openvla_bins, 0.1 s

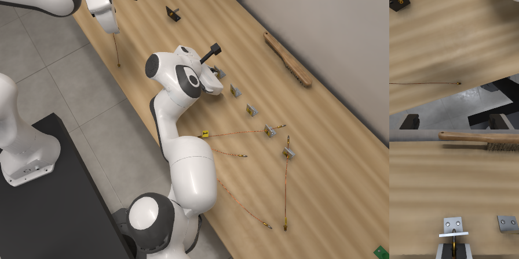R 62 -204 1074, 66 -8 75, 53 76 -38, 4. L -264 -362 994, 17 40 90, 25 87 -43, 80. Camera 954, -8 -40 -91

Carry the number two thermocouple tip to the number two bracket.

128 128 128 128 128 128 110 128 128 128 128 128 128 255
